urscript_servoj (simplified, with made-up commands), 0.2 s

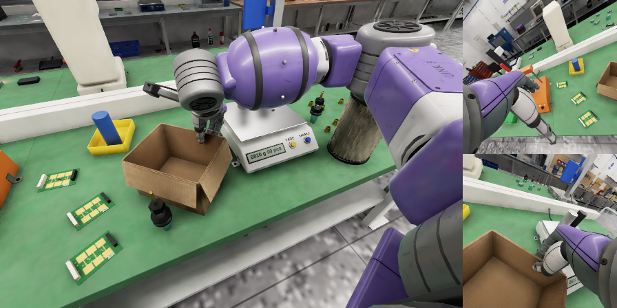R joints 130 63 -97 122 53 -96 120, 528 -286 832, 14 9 -99, 53 -85 0, 6, tips 16 33 124, 21 53 125, 4 54 125, -13 51 122. L joints 155 43 -71 113 90 -104 69, 470 121 1102, 0 0 -100, -100 0 0, 96, tips 15 12 123, 21 -106 124, 4 -106 125, -13 -107 122. Torso joints 267. Camera 186 -57 1153, 52 -50 -69, -69 -72 0
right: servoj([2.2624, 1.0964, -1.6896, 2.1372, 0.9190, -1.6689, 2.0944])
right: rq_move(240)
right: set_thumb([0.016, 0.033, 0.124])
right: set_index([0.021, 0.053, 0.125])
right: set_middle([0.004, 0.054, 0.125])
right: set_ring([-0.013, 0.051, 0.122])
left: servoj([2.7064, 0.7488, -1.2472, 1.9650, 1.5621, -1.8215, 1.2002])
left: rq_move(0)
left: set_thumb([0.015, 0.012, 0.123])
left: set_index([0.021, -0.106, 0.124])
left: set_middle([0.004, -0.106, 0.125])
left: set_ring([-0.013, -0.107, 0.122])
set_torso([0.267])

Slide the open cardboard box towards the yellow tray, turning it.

right: servoj([2.2518, 1.0996, -1.6780, 2.0484, 0.8999, -1.5309, 1.9229])
right: rq_move(255)
right: set_thumb([0.016, 0.045, 0.120])
right: set_index([0.020, 0.047, 0.123])
right: set_middle([0.004, 0.052, 0.124])
right: set_ring([-0.012, 0.049, 0.121])
